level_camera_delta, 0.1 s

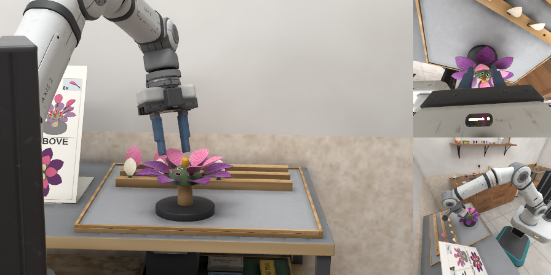R -60 338 1318, 16 94 -29, 90 -2 44, 40. Camera 464, 0 23 97, 100 -1 0

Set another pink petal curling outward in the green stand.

R494484521508505504500
